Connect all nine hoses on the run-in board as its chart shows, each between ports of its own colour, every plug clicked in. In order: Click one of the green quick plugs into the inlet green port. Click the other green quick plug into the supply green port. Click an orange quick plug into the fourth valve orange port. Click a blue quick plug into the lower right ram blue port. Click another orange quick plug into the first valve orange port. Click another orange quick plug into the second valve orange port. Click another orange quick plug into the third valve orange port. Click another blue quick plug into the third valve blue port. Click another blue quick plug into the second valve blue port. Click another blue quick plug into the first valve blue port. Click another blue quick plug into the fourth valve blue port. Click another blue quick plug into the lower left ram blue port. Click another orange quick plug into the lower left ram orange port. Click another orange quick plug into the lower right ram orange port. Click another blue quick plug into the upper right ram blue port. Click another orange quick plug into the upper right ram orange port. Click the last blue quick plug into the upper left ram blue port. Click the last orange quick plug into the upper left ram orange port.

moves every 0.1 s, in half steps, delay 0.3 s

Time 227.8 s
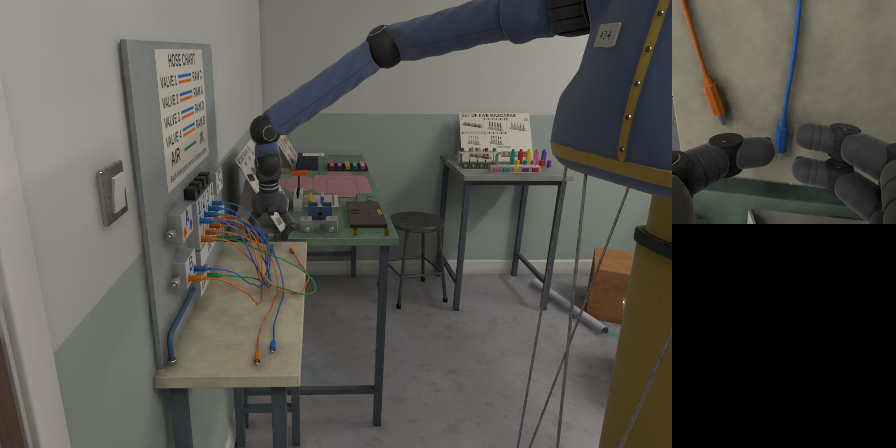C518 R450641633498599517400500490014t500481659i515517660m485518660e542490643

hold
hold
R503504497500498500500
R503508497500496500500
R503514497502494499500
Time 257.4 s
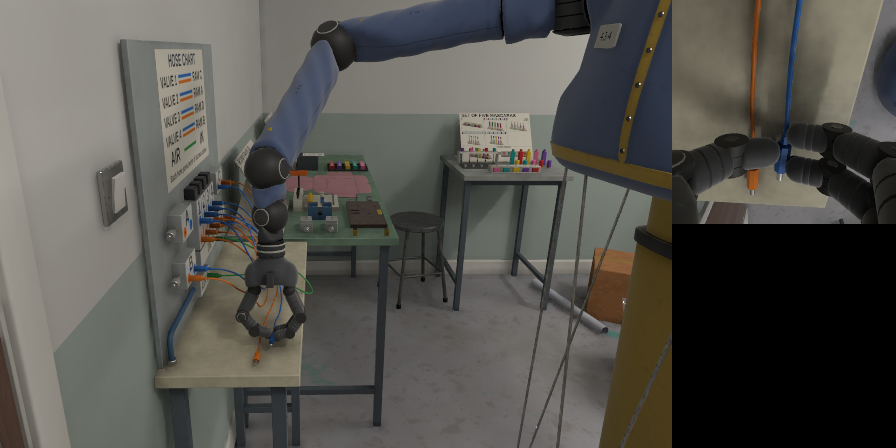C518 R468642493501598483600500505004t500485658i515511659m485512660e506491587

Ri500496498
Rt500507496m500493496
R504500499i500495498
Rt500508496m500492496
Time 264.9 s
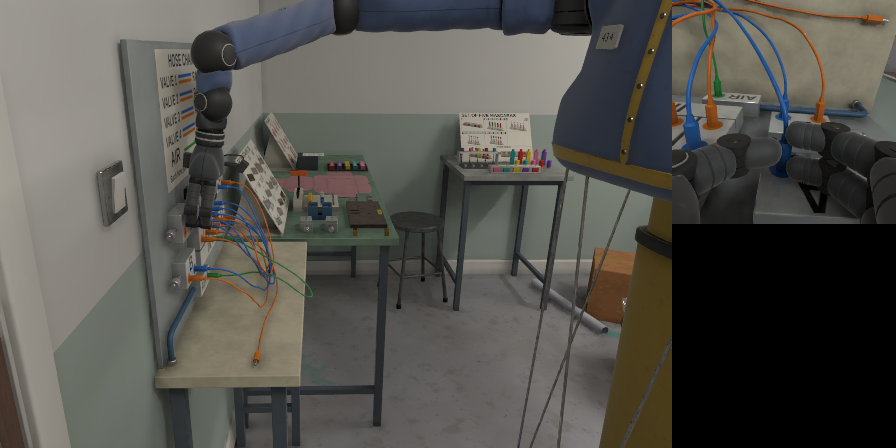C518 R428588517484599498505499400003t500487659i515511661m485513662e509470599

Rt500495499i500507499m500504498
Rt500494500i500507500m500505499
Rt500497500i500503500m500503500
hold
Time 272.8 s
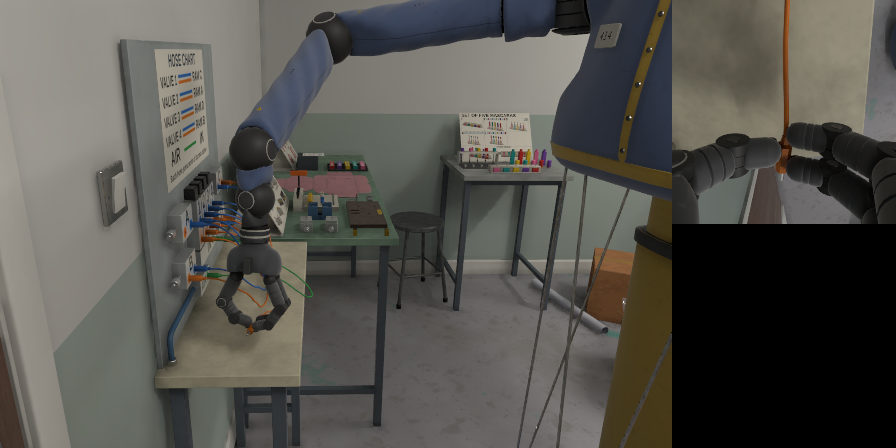C518 R459630484496599483598501481003t500486659i515511660m485513661e503487581

R488442514501538502500m500487493e503488513
R488440514503540500500t500514492e504486515
R487442516503540500500t500514491i500490494m500486492
R484444518503540500500
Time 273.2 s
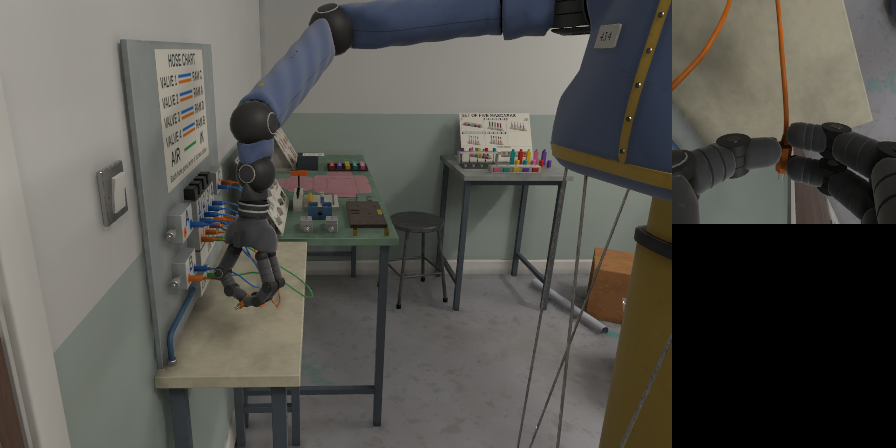C518 R455617488490598486589502454003t500486659i515511660m485513661e504482587

R482444519503540500500
R481444521503540500500t500515490i500488493m500485491
R481446521503540500500
R479446522504540502500t500516489m500484491e499484498
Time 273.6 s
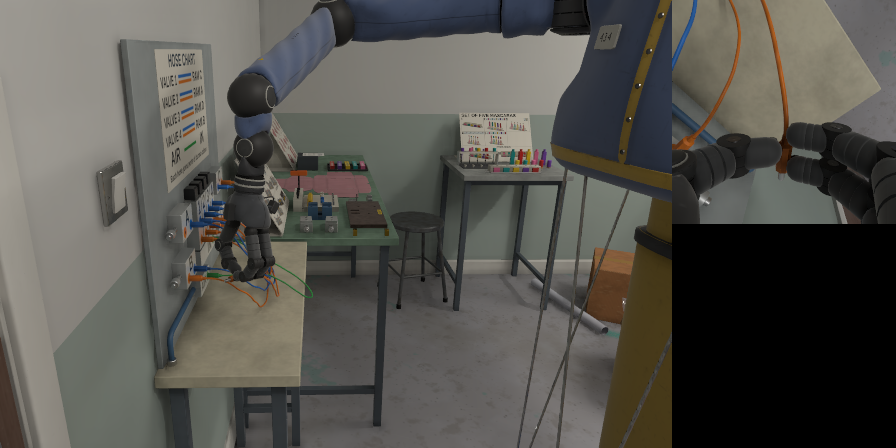C518 R451604492485598491569503428003t500486659i515511660m485513661e505475591

R480446523506540501500
R481448521503540500500
R481454521503540500500t500518488i500487492m500483490
R481470521503538500500
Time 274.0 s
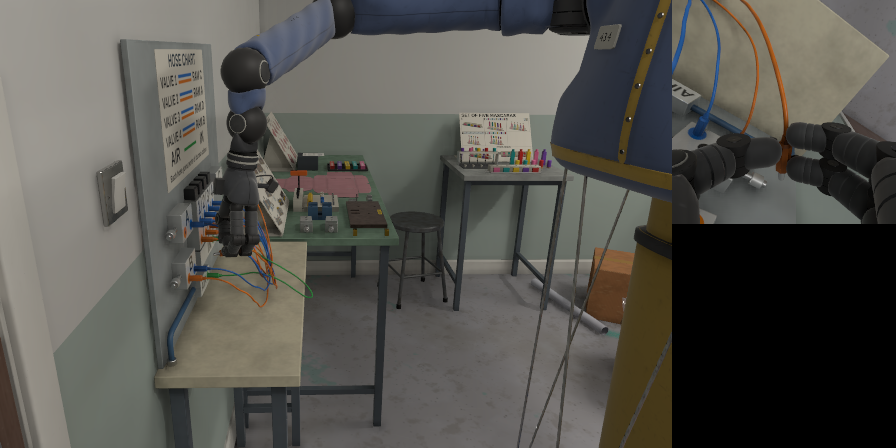C518 R447594497483598496548505413003t500486659i515511660m485513661e506472592

R481486518504536499500
R479502512503530500500
R477508506503522500500
R478510505503514500500t500515490i500489493m500485491
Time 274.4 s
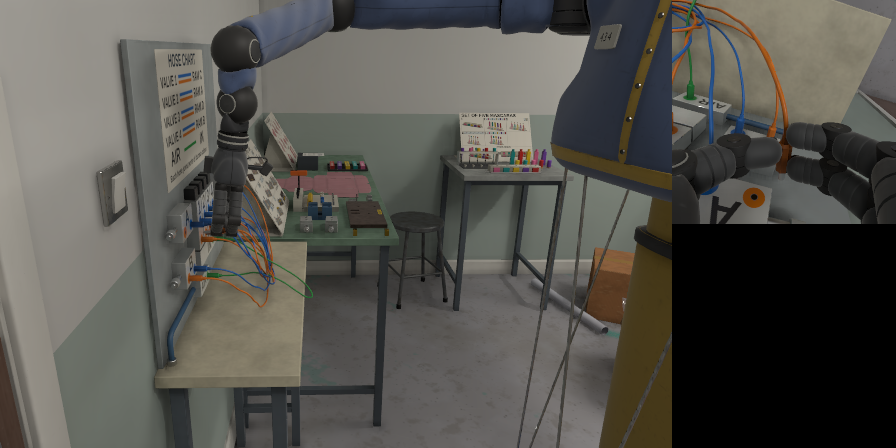C518 R441586503483599503519506402003t500487659i515511660m485513661e505468591

R480508501501508502500t500513492i500490495m500486493
R486504498500504500500
R493500498
hold
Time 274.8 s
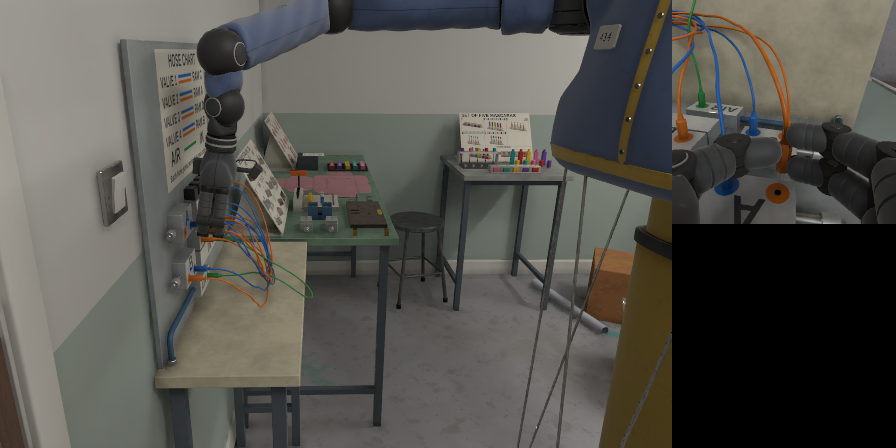C518 R436587504484598506507507401003t500487659i515511660m485513661e504469588

hold
R502498496501500502500
hold
hold
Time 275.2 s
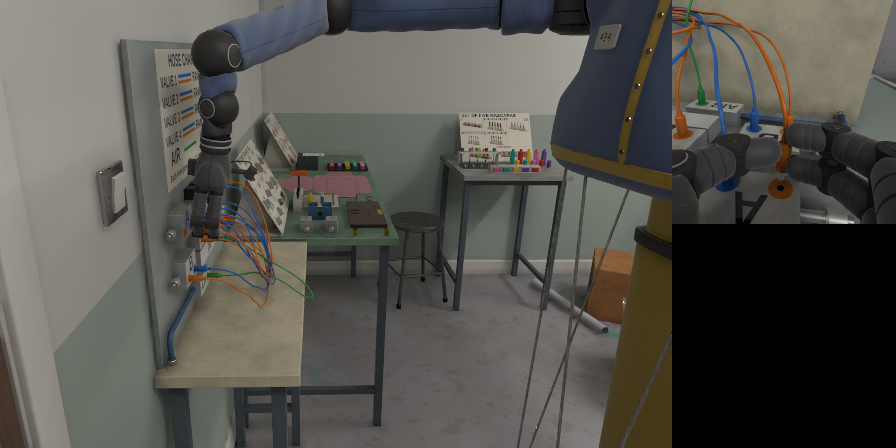C518 R434588504484599506506507400003t500486659i515511660m485513662e504470587

R500500497e496510495
R497500497500502503500e497510493
R495500497
R492498496500502503500
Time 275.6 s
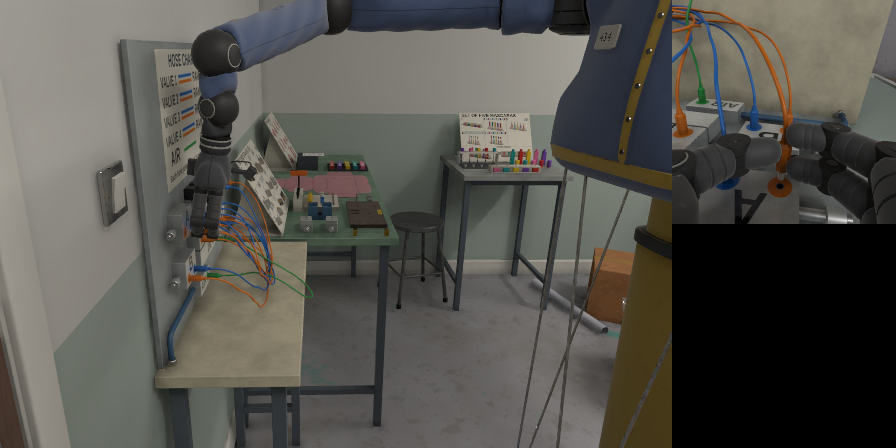C518 R434588504483598506506507400003t500486659i515511660m485513662e504470586

R492502496
R492500496500500503500
R495500497
R495498497t500515491i500489494m500486492
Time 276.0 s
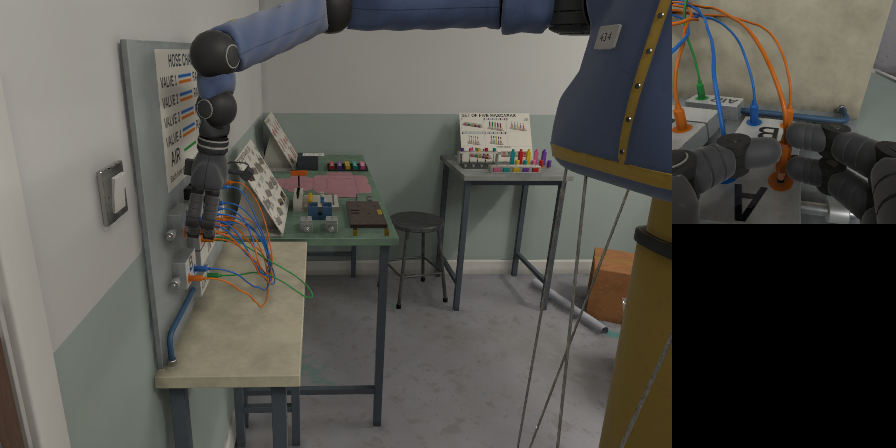C518 R432588504482598506505507400003t500486659i515511660m485513662e503469586

Rt500516490i500488493m500484491
Rt500518488i500487492m500483490
Rt500519487i500486491m500482489
hold
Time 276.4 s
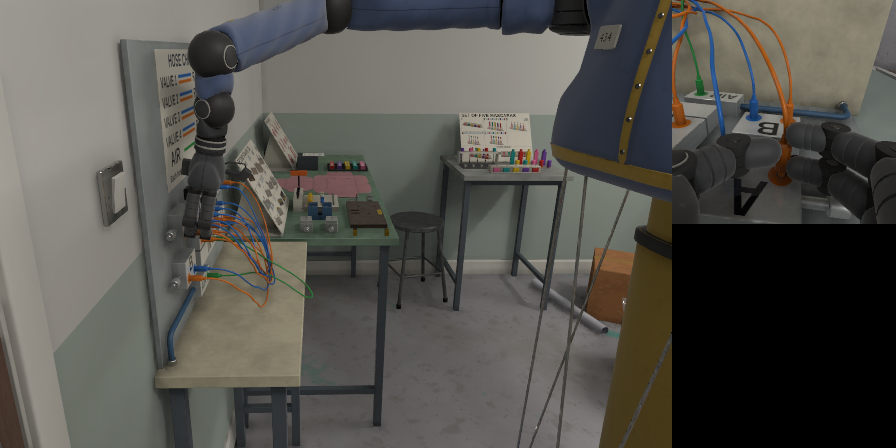C518 R430588504481598506505507400003t500486659i515511660m485513662e503469585

R500498497
R497498497
R493498498
R488496497
R485496497
R482496497
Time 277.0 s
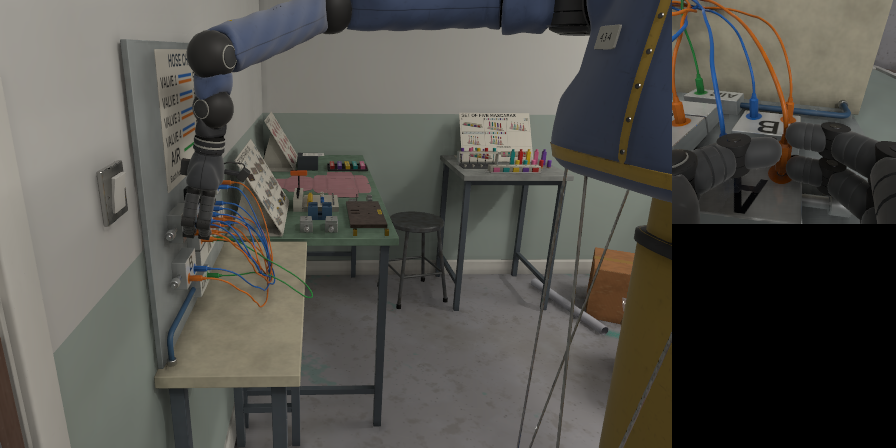C518 R430588504481598506505507400003t500486659i515511660m485513662e503469585

R485496497
hold
R502500499500500500500
hold
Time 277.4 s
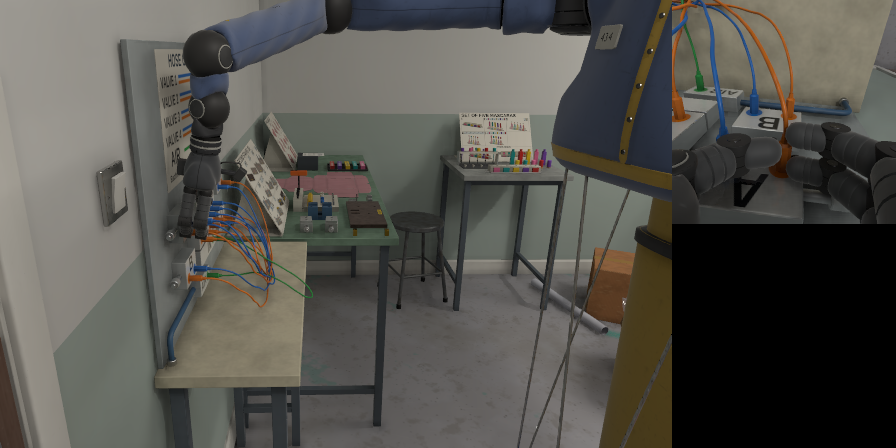C518 R428588504481598506505507400003t500487659i515511660m485513662e503469584

hold
hold
hold
hold
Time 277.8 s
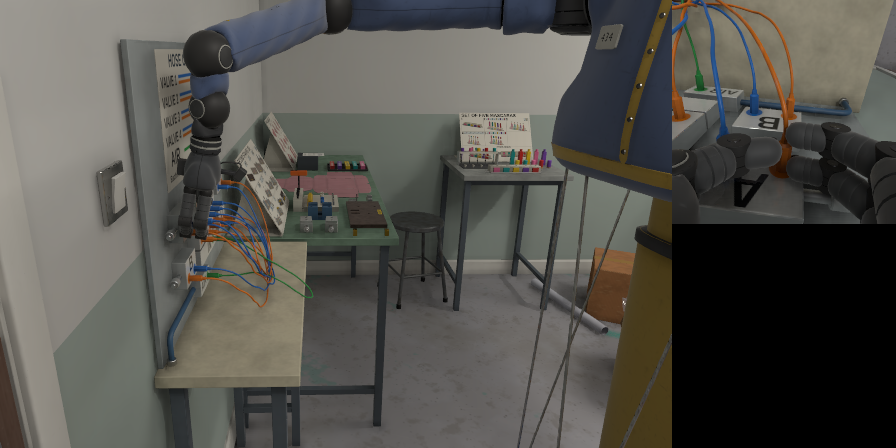C518 R428588504481598506505507400003t500487659i515511660m485513662e503469584

R502498496500502500500
R505498496
R507498497
Rt500513491i500491494m500487492
Rt500503496i500499497m500496496
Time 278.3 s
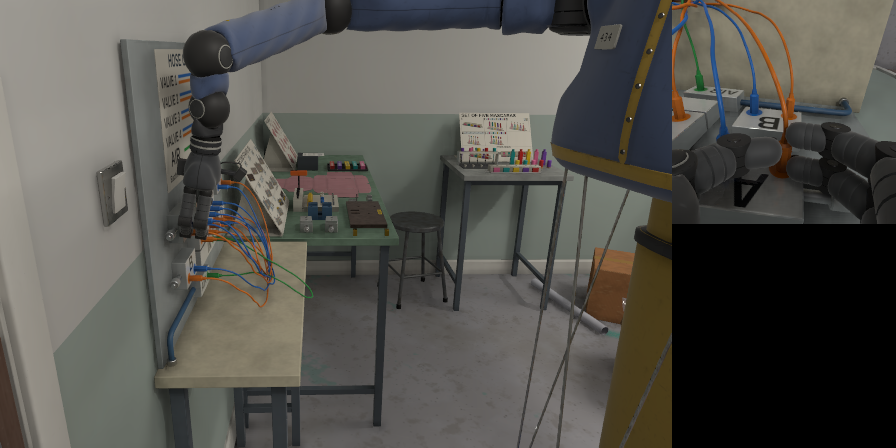C518 R428588504481598506505507400003t500487659i515511660m485513662e503469584

Rt500496499i500506499m500503498
Rt500495499i500507500m500504498
Rt500494500i500507501m500505499
R504498499t500497500i500503500m500503500
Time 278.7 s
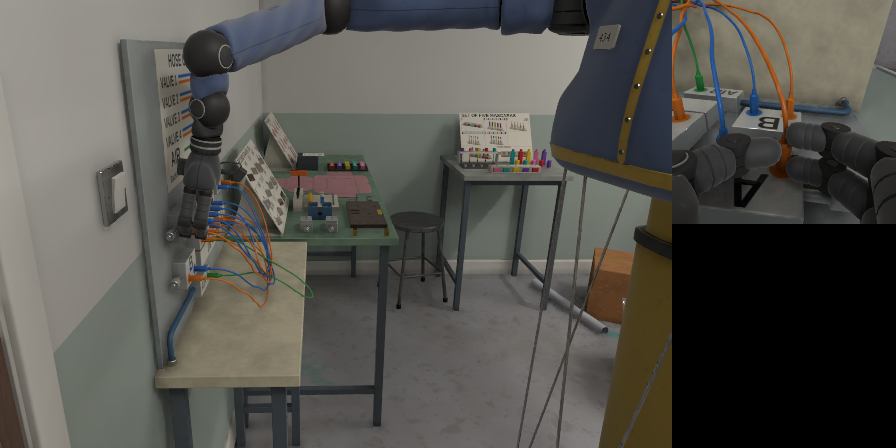C518 R428588504481598506505507400003t500486659i515511660m485513661e503469584

Ri500501500
R503498497
R507488497
R512478496t500496500i500504500m500504500
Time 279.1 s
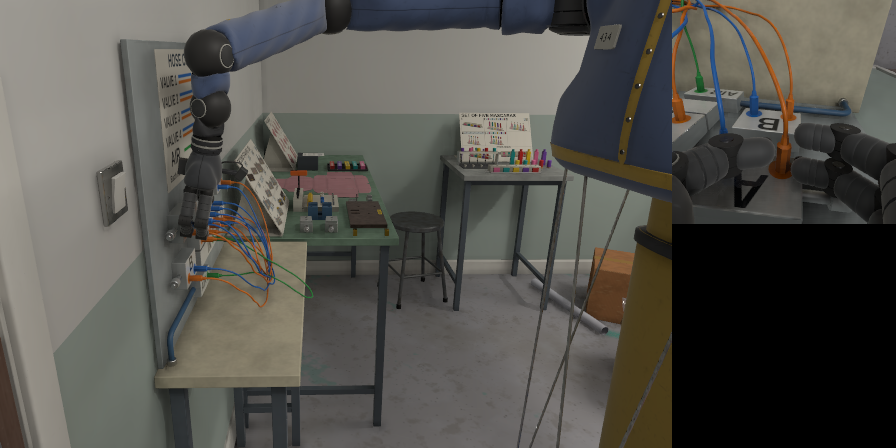C518 R429587504481598506505507400014t500481658i515518660m485517660e503469584

R516474497t500487502i500513501m500513501
R519474498t500485501i500515500m500515500
R530466502500500500500e503472507
R543456506500500503500e509458521
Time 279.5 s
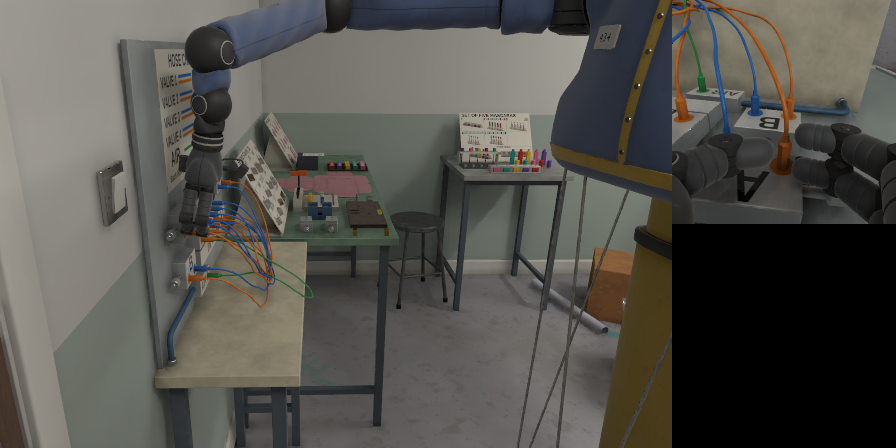C518 R430585504481598506504507400015t500480658i515518660m485518660e503468585

R561446518499500506500i500502500e521470552
R576450531496500508500e532486575
R586458544496500511500e542474587
R594470553496500514500e551470595
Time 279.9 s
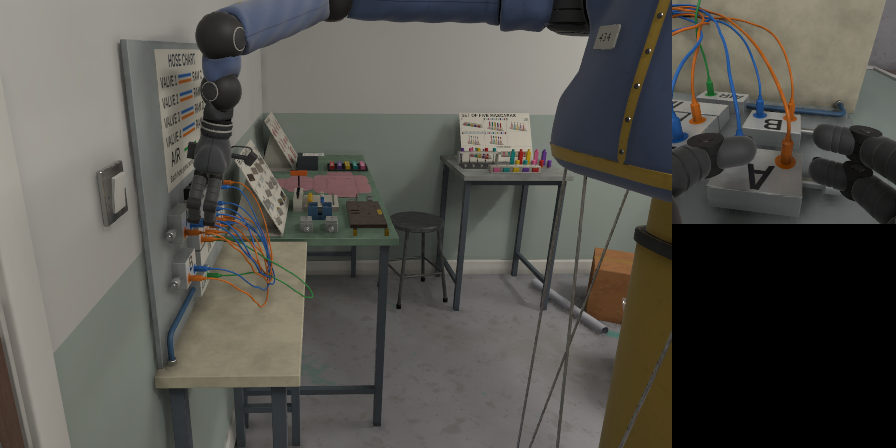C518 R435578505480598506504507400044t500466659i515532660m485532660e505460589

R597474553494500515500e558488605
R595480555494500515500e562512606
R583486549496500514500e559520596
R567490539498500510500e550518575
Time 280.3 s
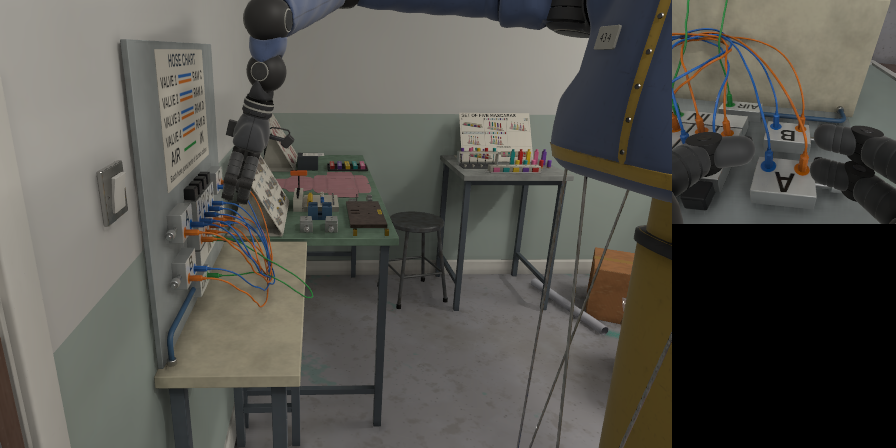C518 R451569514471596503504504400045t500465659i515533660m485533660e513452606

R548492525498502507500
R531494513
R517496505500500500500
hold
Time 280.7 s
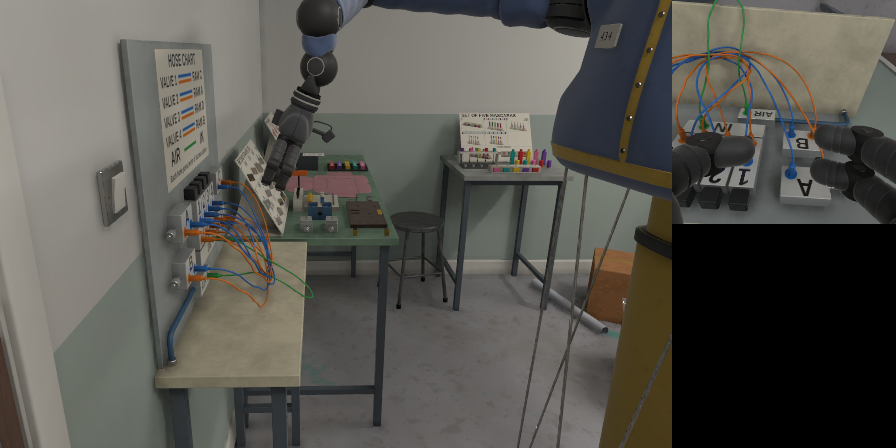C518 R468566525461592499504501400045t500465659i515533660m485533660e524451623

hold
R505500496
hold
hold
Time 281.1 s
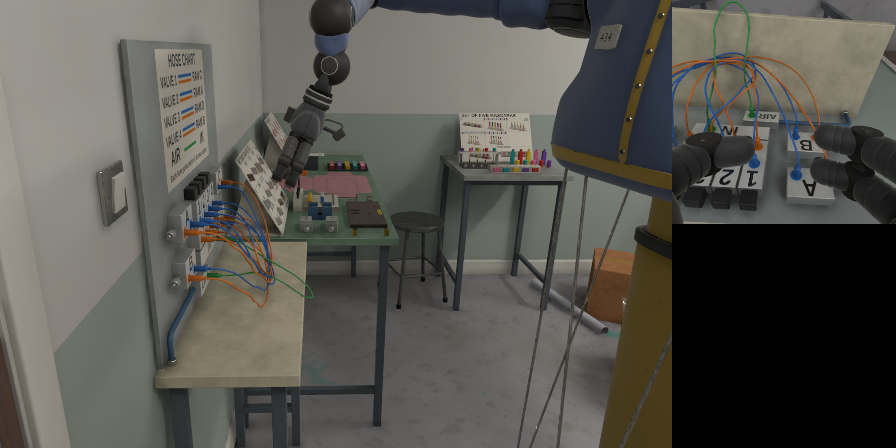C518 R472565527459591499504500400045t500465659i515533660m485533660e527452627

hold
hold
hold
hold
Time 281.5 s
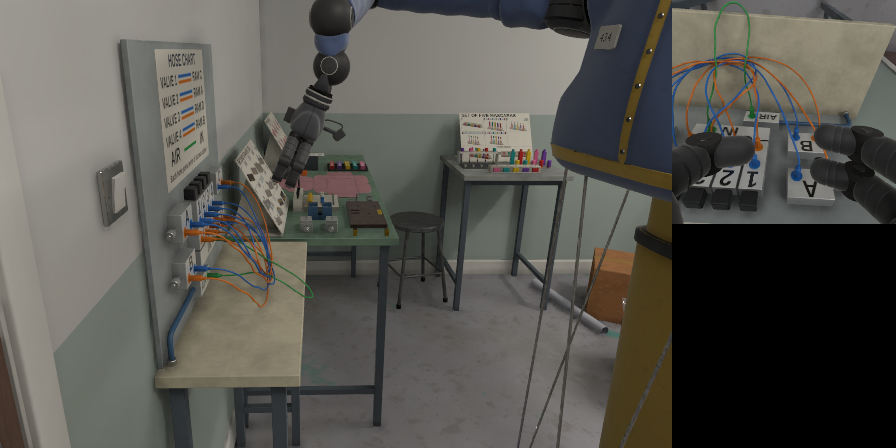C518 R472565527459591499503500400045t500465659i515533660m485533660e527452627

hold
hold
hold
hold
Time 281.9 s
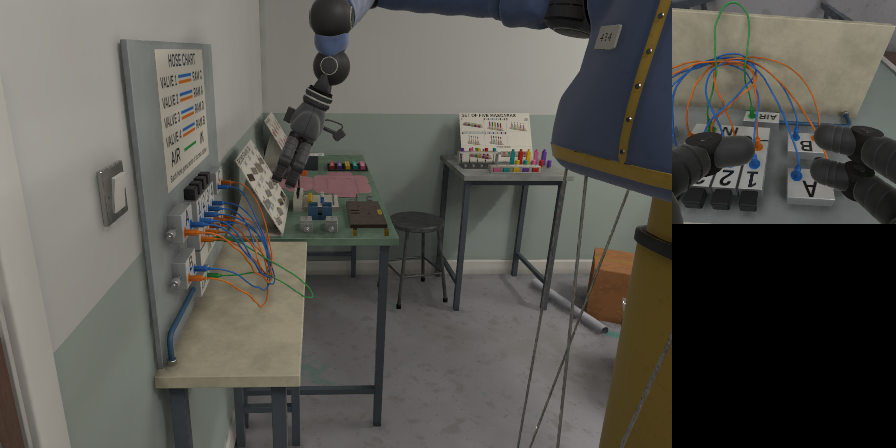C518 R472565527460591499503500400045t500465659i515533660m485533660e527452627

done
